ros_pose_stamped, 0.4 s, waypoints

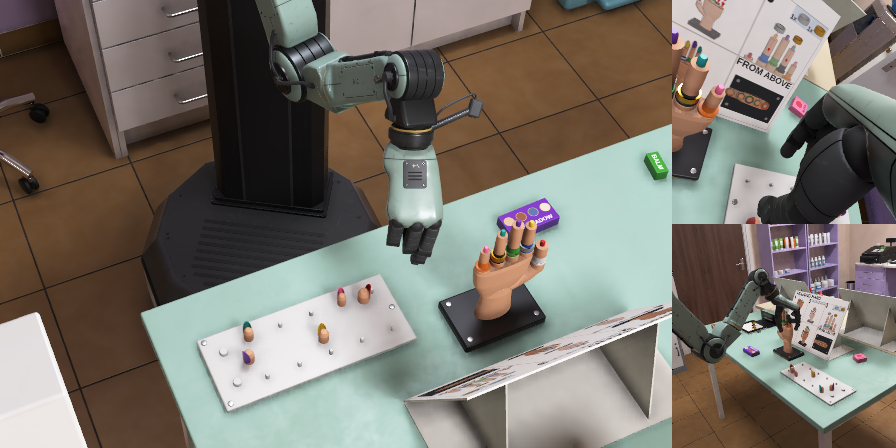R 532 358 199, -4 -7 -100, 98 20 -6, 31, tips 20 21 149, 20 90 150, 7 53 90, -13 48 80. Base. Camera 1562 367 1562, -60 -8 -79, -14 99 1
pose: {position: {x: 0.5320, y: 0.3580, z: 0.1986}, orientation: {x: 0.632, y: 0.774, z: -0.041, w: 0.004}}
gripper: {position: 0.0311}
thumb: {thumb_x: 0.0195, thumb_y: 0.0210, thumb_z: 0.1488}
index: {index_x: 0.0198, index_y: 0.0898, index_z: 0.1498}
middle: {middle_x: 0.0074, middle_y: 0.0526, middle_z: 0.0900}
ring: {ring_x: -0.0134, ring_y: 0.0482, ring_z: 0.0798}
base: {forward: 0.0000, left: 0.0000, turn_left: 0.000}

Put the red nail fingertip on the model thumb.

pose: {position: {x: 0.5317, y: 0.3114, z: 0.1381}, orientation: {x: 0.668, y: 0.745, z: -0.007, w: 0.002}}
gripper: {position: 0.0179}
thumb: {thumb_x: 0.0194, thumb_y: 0.0294, thumb_z: 0.1488}
index: {index_x: 0.0199, index_y: 0.0803, index_z: 0.1499}
middle: {middle_x: 0.0074, middle_y: 0.0523, middle_z: 0.0907}
ring: {ring_x: -0.0135, ring_y: 0.0482, ring_z: 0.0796}
base: {forward: 0.0001, left: 0.0000, turn_left: -0.001}
